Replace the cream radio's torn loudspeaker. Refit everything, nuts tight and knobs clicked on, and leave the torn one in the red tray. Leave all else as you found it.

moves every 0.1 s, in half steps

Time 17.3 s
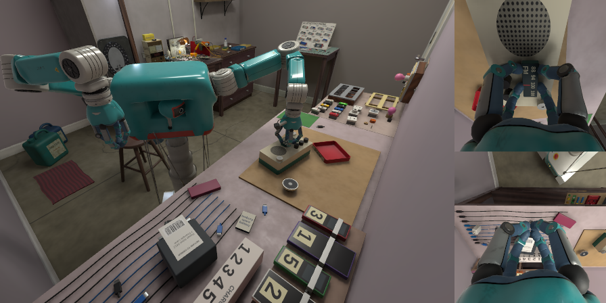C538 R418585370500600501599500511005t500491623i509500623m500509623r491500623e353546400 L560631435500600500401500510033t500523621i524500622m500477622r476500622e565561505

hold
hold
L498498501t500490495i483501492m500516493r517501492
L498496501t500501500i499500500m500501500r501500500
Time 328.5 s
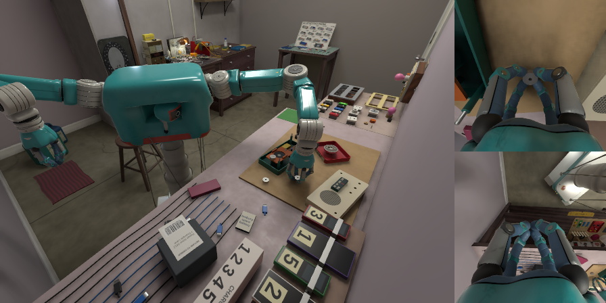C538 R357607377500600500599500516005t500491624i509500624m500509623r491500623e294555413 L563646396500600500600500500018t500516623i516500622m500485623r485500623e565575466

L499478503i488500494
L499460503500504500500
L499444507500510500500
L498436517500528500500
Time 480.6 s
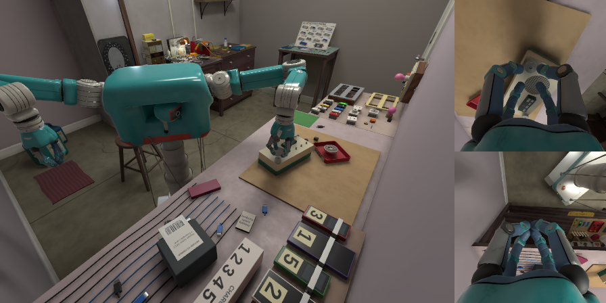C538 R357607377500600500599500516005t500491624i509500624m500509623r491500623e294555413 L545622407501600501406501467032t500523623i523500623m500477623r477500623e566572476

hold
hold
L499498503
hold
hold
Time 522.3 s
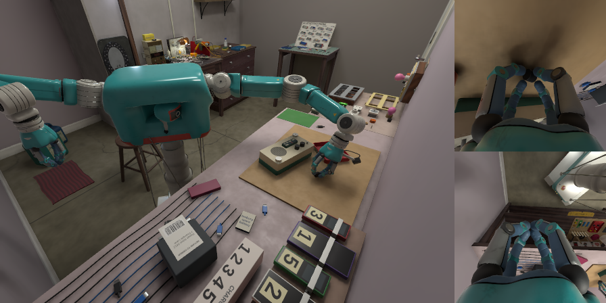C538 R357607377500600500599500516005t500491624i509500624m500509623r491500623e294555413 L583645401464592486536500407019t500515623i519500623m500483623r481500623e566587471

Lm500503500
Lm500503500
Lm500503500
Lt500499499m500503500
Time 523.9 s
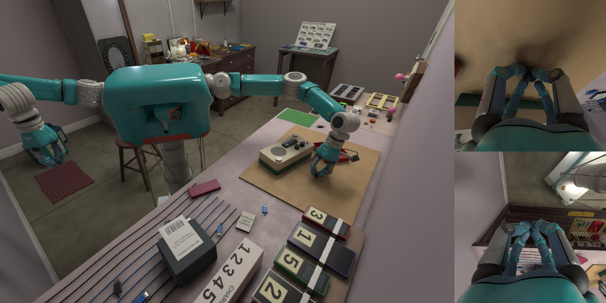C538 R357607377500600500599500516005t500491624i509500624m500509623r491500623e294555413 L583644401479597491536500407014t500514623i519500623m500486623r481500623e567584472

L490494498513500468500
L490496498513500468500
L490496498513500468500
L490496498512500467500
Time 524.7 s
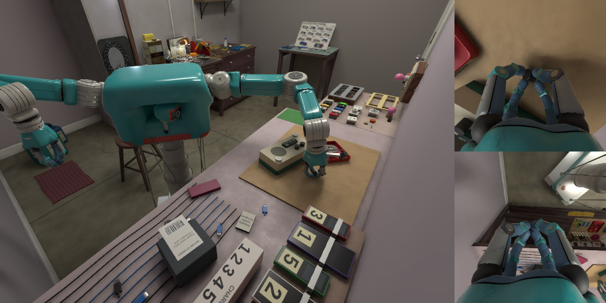C538 R357607377500600500599500516005t500491624i509500624m500509623r491500623e294555413 L580643400527596510537500407014t500514623i519500623m500486623r481500623e566582467

L490500498511500469500
L490500498513500468500
L492500497512500471500
L495500498507500478500
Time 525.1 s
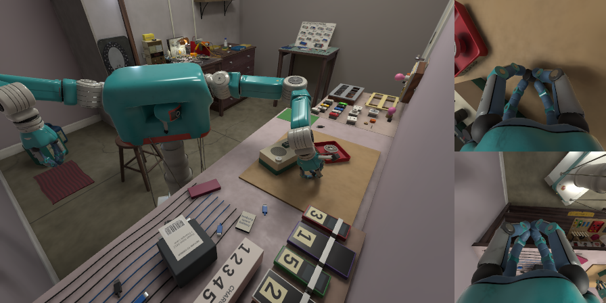C538 R357607377500600500599500516005t500491624i509500624m500509623r491500623e294555413 L579644399545587518537500407014t500514623i519500623m500486623r481500623e564585461

L496498500504500487500
L498498501503500492500
hold
hold
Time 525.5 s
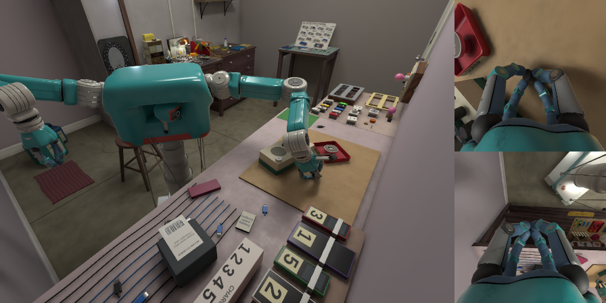C538 R357607377500600500599500516005t500491624i509500624m500509623r491500623e294555413 L579644399551584520537499407014t500514623i519500623m500486623r481500623e564586459

hold
Lt500499500m500501500
Lt500501500m500501500
Lt500501500i502500500m500499500r498500500
Lt500503500i503500500m500497500r497500500
Lt500504500i505500500m500496500r495500500
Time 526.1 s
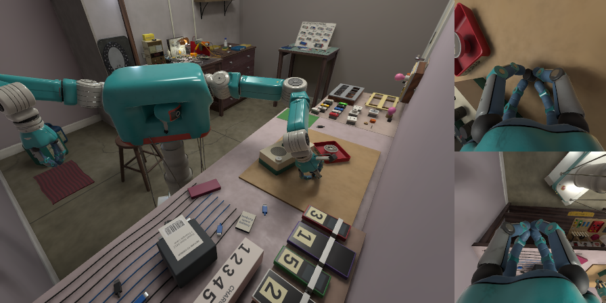C538 R357607377500600500599500516005t500491624i509500624m500509623r491500623e294555413 L579644399551584520537499407017t500515624i521500623m500485624r480500623e564586459

Lt500507499m500493499
Li501500500
Lt500503500i498500501m500496500
Li498500500r497500501
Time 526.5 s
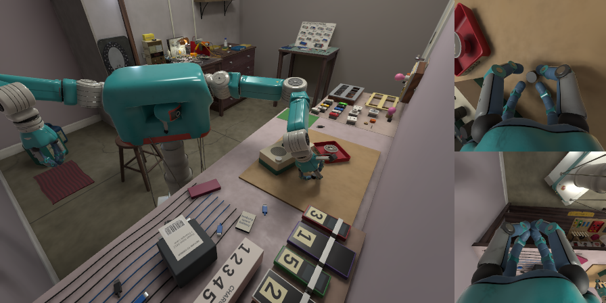C538 R357607377500600500599500516005t500491624i509500624m500509623r491500623e294555413 L579644399551584520537499407030t500522623i523500623m500479623r477500622e564586459

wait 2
Lr496500501
L498498501
L496496500
L493494499
L492492497
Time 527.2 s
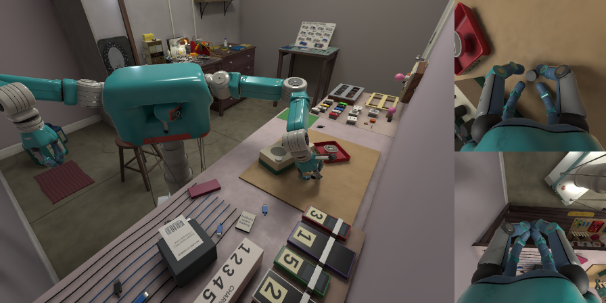C538 R357607377500600500599500516005t500491624i509500624m500509623r491500623e294555413 L578643399551584520537499407030t500522623i522500623m500478623r475500623e563586459

L492488497r498500501
L489482497r502500500
L487478498499500503500r504500500
L490476498498500505500
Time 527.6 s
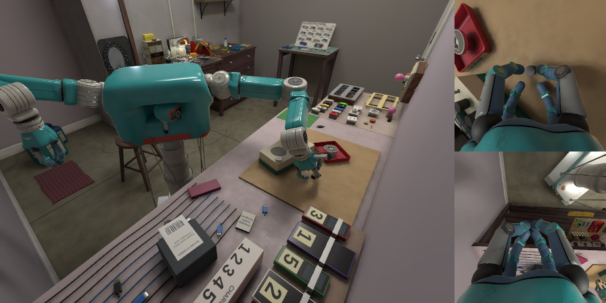C538 R357607377500600500599500516005t500491624i509500624m500509623r491500623e294555413 L576641398551584519537499407030t500522623i522500623m500478623r475500624e563585458

L496478500497500511500
L501482502493500517500
L507488505491500525500
L510490506489500531500
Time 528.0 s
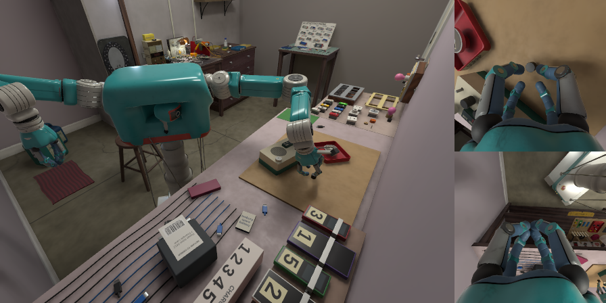C538 R357607377500600500599500516005t500491624i509500624m500509623r491500623e294555413 L575637398540591515536500407030t500522623i522500623m500478623r478500623e564582461

L513492507486500534500
L512492505486500534500
L512492505488500533500
L512492505487500532500
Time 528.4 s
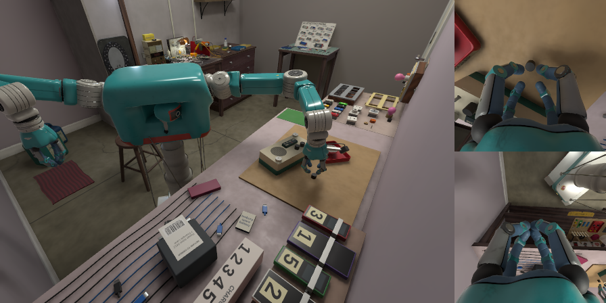C538 R357607377500600500599500516005t500491624i509500624m500509623r491500623e294555413 L577636399515599506536500407030t500522623i522500623m500478623r478500623e566580468

L512492505489500526500
L506492503491500518500
L504496503497500511500
hold
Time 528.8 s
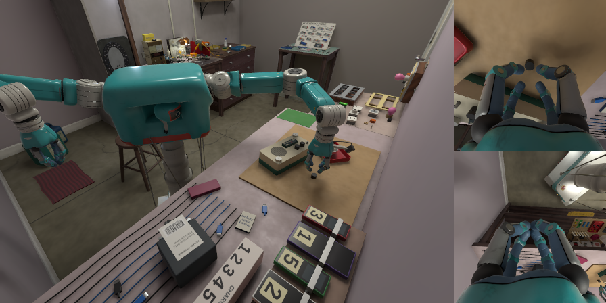C538 R357607377500600500599500516005t500491624i509500624m500509623r491500623e294555413 L579636399501600500536500407030t500522623i522500623m500478623r478500623e566580470

hold
L498496501
hold
L500498500t500501500i502500501m500499500r499500500
L501502502
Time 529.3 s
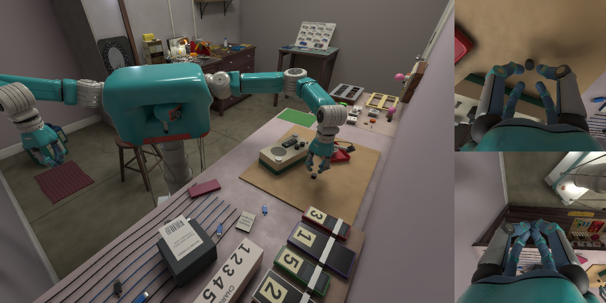C538 R357607377500600500599500516005t500491624i509500624m500509623r491500623e294555413 L579636399500600500536500407031t500522624i522500623m500478623r477500623e566580470

L499504503i501500500
L499502503
hold
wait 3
L500500500
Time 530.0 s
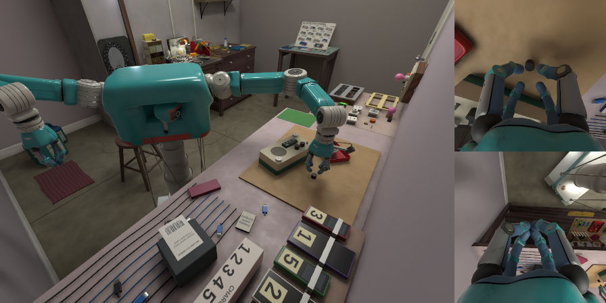C538 R357607377500600500599500516005t500491624i509500624m500509623r491500623e294555413 L579636399500600500536500407032t500523624i523500623m500477623r477500624e566580470

hold
L499498503
L499496503
hold
hold
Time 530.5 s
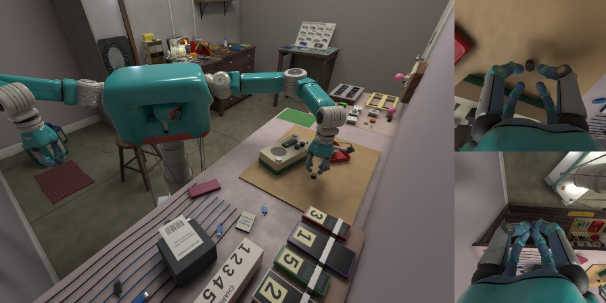C538 R357607377500600500599500516005t500491624i509500624m500509623r491500623e294555413 L579637399500600500536500407032t500523624i523500623m500477623r477500624e566580470

L501506502
L503518501498500501500
L504530503
L501532502
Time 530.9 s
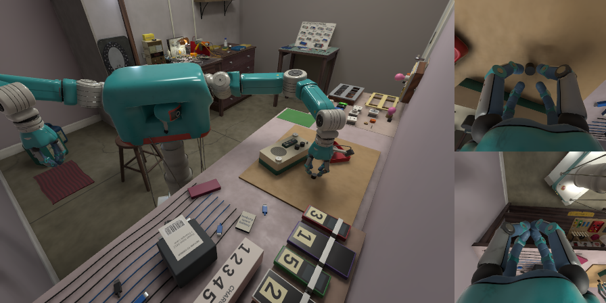C538 R357607377500600500599500516005t500491624i509500624m500509623r491500623e294555413 L579641399500600499537500407032t500523624i523500623m500477623r477500624e566581471

L501526502
L500516500
L500506500
hold
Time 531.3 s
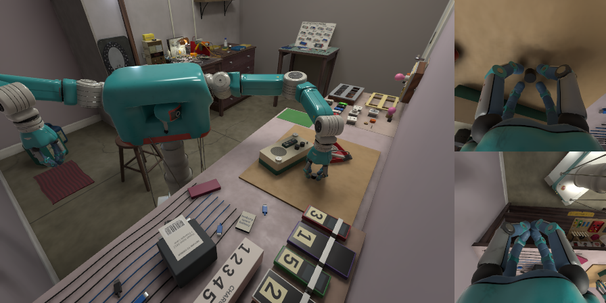C538 R357607377500600500599500516005t500491624i509500624m500509623r491500623e294555413 L579645399500600500536500407032t500523624i523500623m500477623r477500624e566583470

L499498503
hold
Lt500495500i496500500m500505500r505500500
Lt500494500i495500500m500506500r506500500
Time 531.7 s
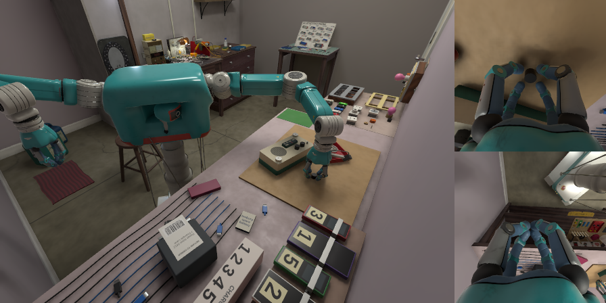C538 R357607377500600500599500516005t500491624i509500624m500509623r491500623e294555413 L579645399500600499536500407030t500522624i522500623m500478624r478500624e566583470

Lt500494500i495500500m500506500r506500500
Lt500494500i495500500m500506500r506500500
Li495500500m500505500r505500500
Lt500498499i498500499m500503499r503500499
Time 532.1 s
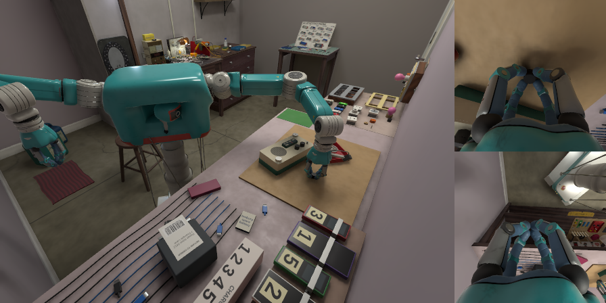C538 R357607377500600500599500516005t500491624i509500624m500509623r491500623e294555413 L579645399500600499536500407017t500515624i517500623m500484624r484500624e566583470

Lt500493496i491500496m500510495r509500495
Lt500489494i485500492m500516491r515500491
L501496502t500488494i483500491m500518490r516500491
L501488502t500492496i488500494m500513493r511500495
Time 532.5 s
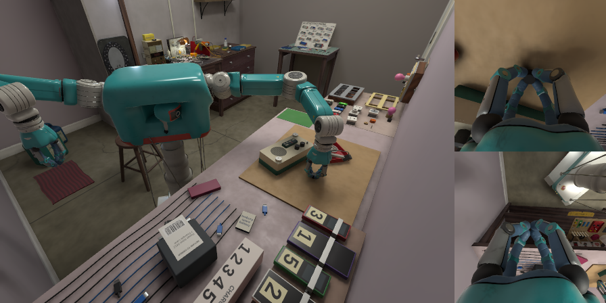C538 R357607377500600500599500516005t500491624i509500624m500509623r491500623e294555413 L579645399500600500536500407014t500513623i515500622m500486623r487500622e566583470

L500476504500502500500t500492496m500513493
L500458518500508500500
L501444536500516500500r511500494
L502432555500524500500
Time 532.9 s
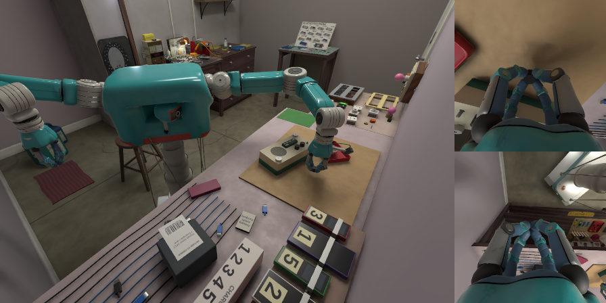C538 R357607377500600500599500516005t500491624i509500624m500509623r491500623e294555413 L580637403500600499531499405014t500513623i515500622m500486623r487500622e567578474

L502430573500532500500
L502440587500538500500
L502452591500540500500
L502470591500540500500
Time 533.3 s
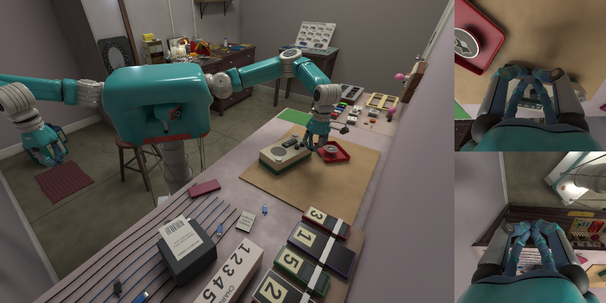C538 R357607377500600500599500516005t500491624i509500624m500509623r491500623e294555413 L580625420500600499504499400014t500513623i515500622m500486623r487500622e564563491

L502484587501538502500
L502492564501528502500
L502496538500516500500e484480526
L502498517500508500500
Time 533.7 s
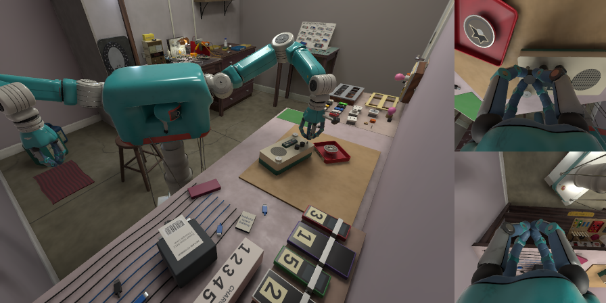C538 R357607377500600500599500516005t500491624i509500624m500509623r491500623e294555413 L580623434500600499484499401014t500513623i515500622m500486623r487500622e557552501

L500498504
hold
hold
hold
L500506504502500499500
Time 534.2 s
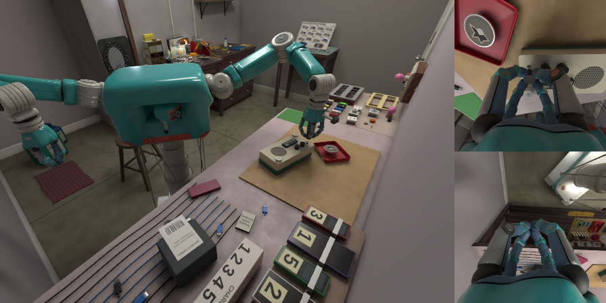C538 R357607377500600500599500516005t500491624i509500624m500509623r491500623e294555413 L580623435500600499482499402014t500513623i515500622m500486623r487500622e557552501

L500512509502498499500
L499516507
L500516504
L499514503
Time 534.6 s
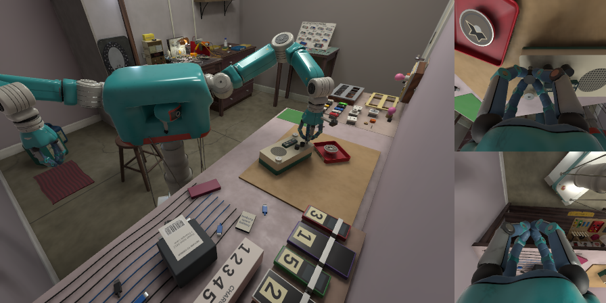C538 R357607377500600500599500516005t500491624i509500624m500509623r491500623e294555413 L580627436500600500483500401014t500513623i515500622m500486623r487500622e557553501

L500512500
L500514500
L500520500t500490494i486500492m500516491r512500494
L500520500t500489494i484500491m500518490r514500493
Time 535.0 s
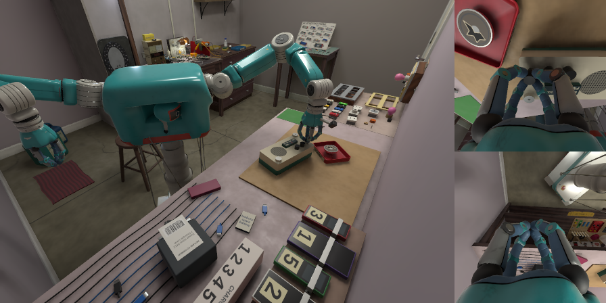C538 R356607378500600500599500516005t500491624i509500624m500509623r491500623e294555413 L580628436501600500483500401014t500513622i515500622m500486623r487500622e558553501

L500520500t500488493i483500490m500519489r517500490
Lt500489494i483500491
L500518500
hold
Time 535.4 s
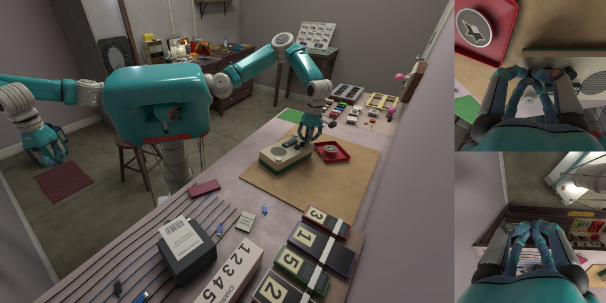C538 R356607378500600500599500516005t500491624i509500624m500509623r491500623e294555413 L580628436501600499483500401013t500512621i514500621m500485623r488500621e558553501

hold
L502508499t500483490i476500485m500527483r524500485
L504502498t500482488i473500482m500529479r526500482
L504502498t500481488m500530479r527500481
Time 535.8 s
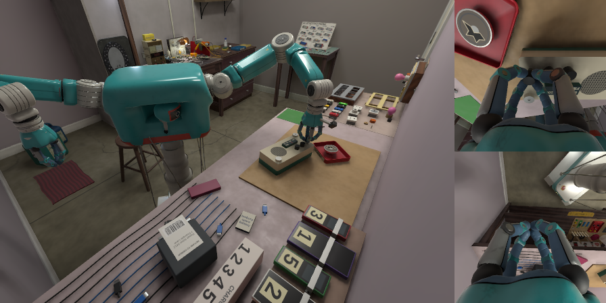C538 R357607377500600500599500516005t500491624i509500624m500509623r491500623e294555413 L580628436500600500483500401013t500512621i514500621m500486622r488500621e558553501

L504502503
L502502504
L500504504
L497504504
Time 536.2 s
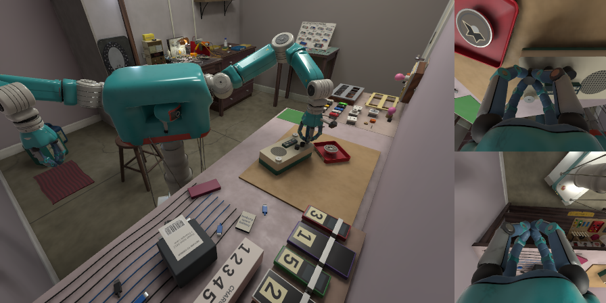C538 R357607377500600500599500516005t500491624i509500624m500509623r491500623e294555413 L580628436500600500483500401013t500512621i514500621m500486622r488500621e557553501

hold
L496504502
L497504499
L499504498
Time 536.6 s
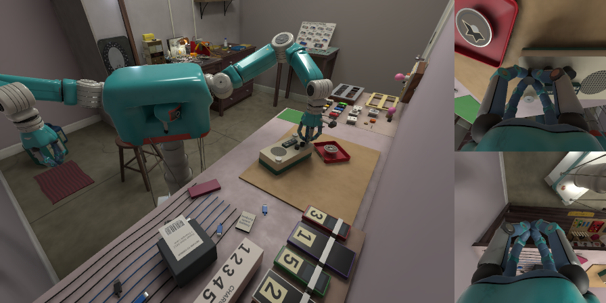C538 R357607377500600500599500516005t500491624i509500624m500509623r491500623e294555413 L580628436501600500483500401012t500512621i514500621m500486622r488500621e557553501

L501504497
L501504497
L504504498
L502504499
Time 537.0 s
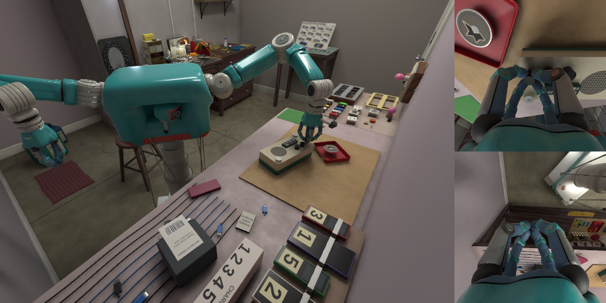C538 R357607378500600500599500516005t500491624i509500624m500509623r491500623e294555413 L580628436500600500483500401012t500512621i514500621m500486622r488500621e558553501

L499506503
hold
L501508502
hold
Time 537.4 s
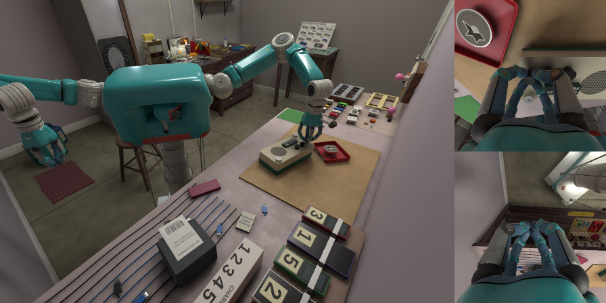C538 R357607377500600500599500516005t500491624i509500624m500509623r491500623e294555413 L580628436500600500483500401013t500512621i514500621m500486622r488500621e558553501

hold
hold
L500500500t500483490i475500485m500526483r524500485
L500490500t500485491i478500486m500524485r522500486
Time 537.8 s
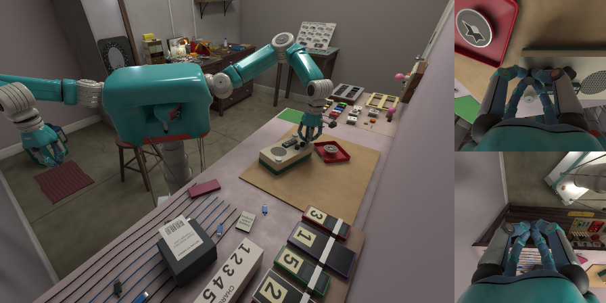C538 R357607377500600500599500516005t500491624i509500624m500509623r491500623e294555413 L580628436500600500483500401013t500512621i514500621m500486622r488500621e558553501

L502478499t500486492i479500488m500523487r520500488
L503468501t500488494i483500491m500519490r517500490
L501476502t500491496i487500494m500515493r513500493
L502486499m500514493
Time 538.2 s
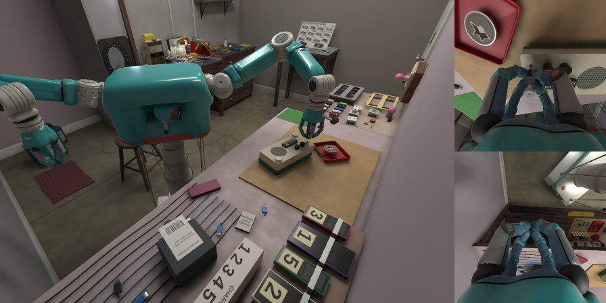C538 R357607377500600500599500516005t500491624i509500624m500509623r491500623e294555413 L581624436500600500483500401014t500513622i515500622m500485623r488500622e557552502

L502494499t500491495r512501493
Lr512501494
Li487501493m500514493r512501494
Lr512501494
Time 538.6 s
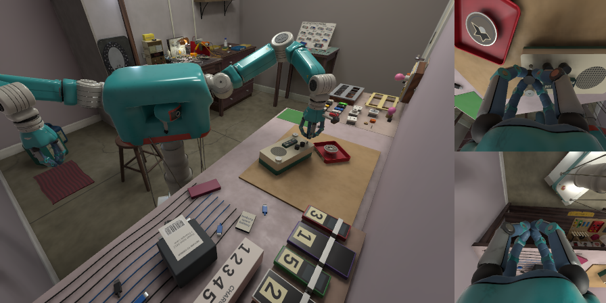C538 R357607377500600500599500516005t500491624i509500624m500509623r491500623e294555413 L581623435500600500483500401014t500513622i515500622m500485623r487500622e557552501

Li487501493
Lt500492496i487501494
hold
hold
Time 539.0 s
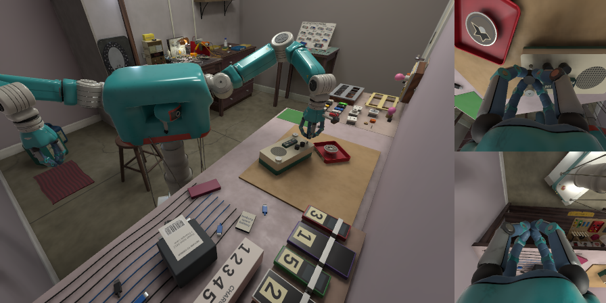C538 R357607377500600500599500516005t500491624i509500624m500509623r491500623e294555413 L581623435500600500483500401014t500513622i515500622m500485623r487500622e557552501

L498506501
L496512502
L496516502
L498514501
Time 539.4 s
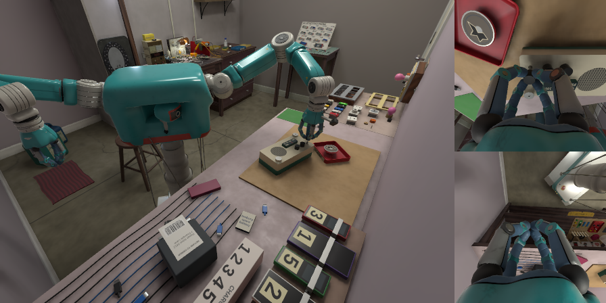C538 R357607377500600500599500516005t500491624i509500624m500509623r491500623e294555413 L580626436500600500483500401014t500513622i515500622m500485623r487500622e557552501

L500514500
L501512502
L501514502
L499516503i487501493m500513493r512501493
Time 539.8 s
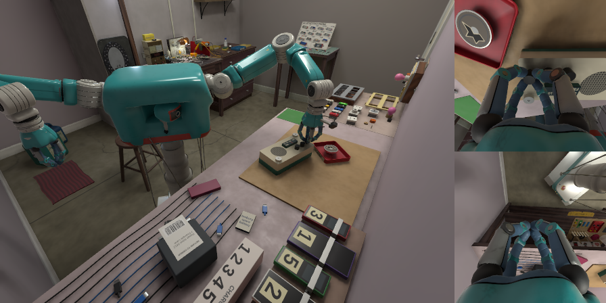C538 R357607377500600500599500516005t500491624i509500624m500509623r491500623e294555413 L580629435500600500483500401014t500513622i515500622m500485623r487500622e558553500

L499512503t500491495i486501493m500514493r513501493
Lt500489494i485501491m500515492r515501492
L499506503t500488493i483501490m500517491r516501491
Lt500487493i482501489m500518490r517501490
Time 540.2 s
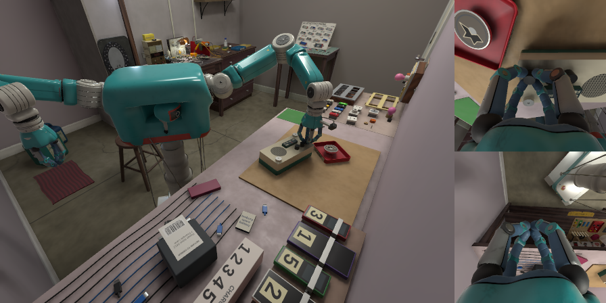C538 R357607377500600500599500516005t500491624i509500624m500509623r491500623e294555413 L580630435501600500483500401013t500513622i515500622m500486623r487500622e558553500

Li482501490r517501490
Lt500488493i482501490r517501490
Lt500485492i479501488m500521488r520501488
L501502502t500481488i473501482m500527482r526501482
L504500500t500480487i472501481m500528481r527501481
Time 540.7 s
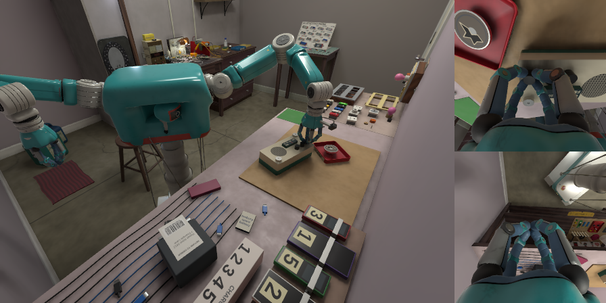C538 R357607377500600500599500516005t500491624i509500624m500509623r491500623e294555413 L580630435500600500483500401013t500512622i514500622m500486623r488500621e558554500

L504500503i472501481r527501481
L505500504i472501481r527501481
L501500506i472501481r527501481
L500500509i472501480r527501480
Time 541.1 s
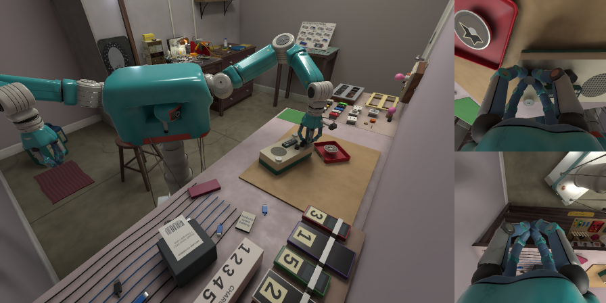C538 R357607377500600500599500516005t500491624i509500624m500509623r491500623e294555413 L581630435500600500483500401013t500512622i514500622m500486623r488500621e558553500

L497500508i472501480r527501480
L496500505i472502480r527502480
L496500500i472502480r527502481
L495500498i472502480r527502481
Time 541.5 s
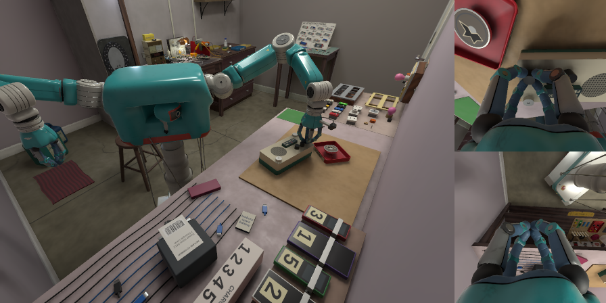C538 R357607377500600500599500516005t500491624i509500624m500509623r491500623e294555413 L580630436501600500483500401013t500512622i514500622m500486623r488500621e558553501

L498500496i472502480r527502481
L500502496501500502500i472502480r527502481
L503502496i472502480r527502481
L504500498i472502480r527502481
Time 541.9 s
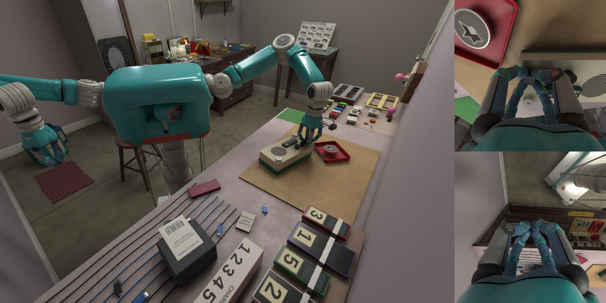C538 R357607378500600500599500516005t500491624i509500624m500509623r491500623e294555413 L580630435500600501483501401012t500512622i514500622m500486623r488500621e558554500

L502502499i472502480r527502480
L499502503i472502480r527502480
L499504503i472502480r527502480
Li472502480r527502481
Li472502480r527502481
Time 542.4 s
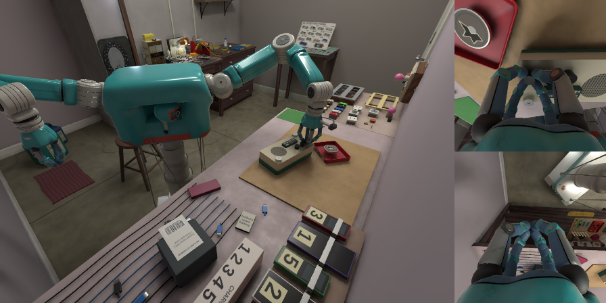C538 R357607377500600500599500516005t500491624i509500624m500509623r491500623e294555413 L580630435500600500483500401012t500512622i514500622m500486623r488500621e558554500

L500506500i472502480r527502481
Li472502480r527502481
Li472502480r527502481
Li472502480r527502481
Li472502480r527502480
L501502502t500482488i473502482m500526483r525502482
L501496502t500483490i476502484m500524486r523502485
L500486500t500485490i477502485m500522487r521502486
